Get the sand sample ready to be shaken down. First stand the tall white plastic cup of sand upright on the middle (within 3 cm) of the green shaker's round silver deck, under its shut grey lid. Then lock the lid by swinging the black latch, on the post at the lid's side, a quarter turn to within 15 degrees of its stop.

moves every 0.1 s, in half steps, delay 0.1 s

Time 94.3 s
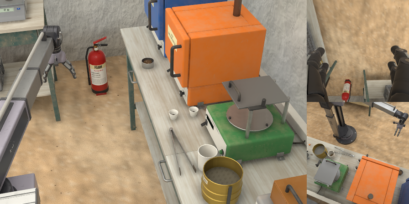C537 R378794697500600500403500477126t518426647i518574647m482574647r482426647e378732672

hold
R506500495503502500500
R517500486504508502500
R533500474507514502500t500503501i500496502m500496502r500504502
R547498463511518501500t500507502i500490503m500490503r500510503
R560498453516524500500t500502501i500497501m500497501r500503501
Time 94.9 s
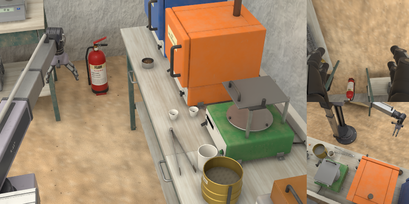C537 R385793692499600506401500487124t518429648i518570648m482570648r482430648e384732663

R568496447518528501500t500506501i500491502m500491502r500509502
R575494443518530501500t500498499i500503499m500503499r500497499
R577494442517530499500t500504500i500494501m500494501r500506501
R580492440519532498500t500497498i500505497m500505497r500495497
R580492440520532497500t500503500i500498500m500498500r500502500
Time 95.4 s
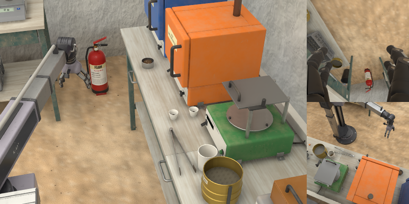C537 R406792677503597523401500515116t518433648i518565649m482565649r482435649e400732638

R580490440519530495500t500498499i500505498m500505498r500495498
R583488437518530494500t500499499i500502498m500502498r500498498
R585486436519530492500
R585484436518530491500t500501500i500502499m500502499r500498499
R587484436517530489500t500501500i500500499m500500499r500500499
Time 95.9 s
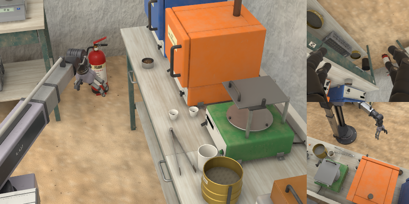C537 R429788660517591537409500542121t518432646i518568646m482568646r482432646e412732613

R586482438515530490500t500502500i500499500m500499500r500501500
R581482439515530490500t500504501i500495502m500495502r500505502
R583480437516530488500t500501500i500498500m500498500r500502500
R580480437513526487500t500501501i500496501m500496501r500504501
R582480436513526487500t500505501i500491502m500491502r500509502
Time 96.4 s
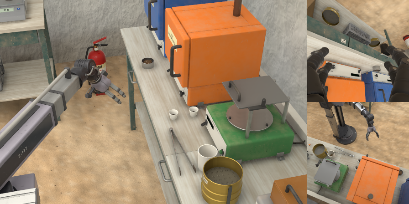C537 R452783643537583542424500565114t518434647i518565647m482565647r482435647e421732593

R582478436513528487500t500501500i500498500m500498500r500502500
R580476437512528486500t500505500i500492501m500492501r500508501
R581476434512526486500t500499499i500502499m500502499r500498499
R579476435510526484500t500498499i500504499m500504499r500496499
R579474435510526484500t500498499
